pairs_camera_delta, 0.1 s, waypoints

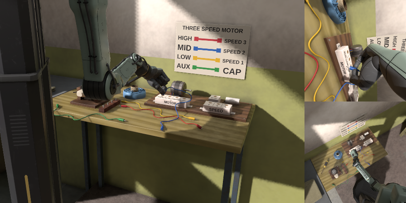R 71 -49 1475, 67 71 22, 16 -42 89, 0, tips 23 39 129, 25 63 131, 8 54 76, -14 52 67. Base. Camera 1330, 2 -94 -33

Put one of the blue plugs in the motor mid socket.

position x=+93 y=-19 z=+24 rotation rx=-2.9 ry=+4.7 rz=-19.6 grip=-1 thumb thumb_x=+1 thumb_y=+7 thumb_z=-3 index index_x=+1 index_y=-7 index_z=-4 middle middle_x=+0 middle_y=+0 middle_z=+0 ring ring_x=+0 ring_y=+0 ring_z=+0 | base forward=+0 left=+0 turn_left=+0.0
